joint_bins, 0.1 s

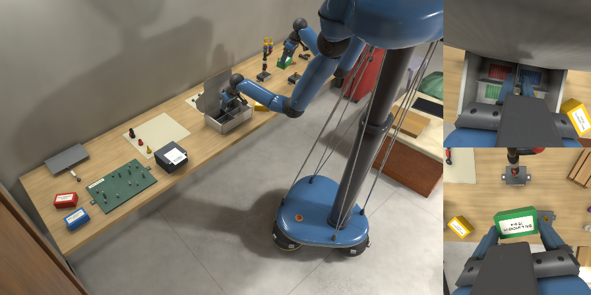R joints 8 5 120 2 -111 -7, 485 -266 1074, 26 0 -97, 0 -100 0, 85. L joints -2 12 88 4 -76 -10, 605 183 965, 41 -8 -91, -20 -98 0, 20. Torso joints 830. Base. Camera -269 1313 2049, 45 -55 -70, -80 -60 -4

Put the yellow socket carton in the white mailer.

128 128 128 128 128 128 225 126 125 139 130 117 122 162 128 128 128 128
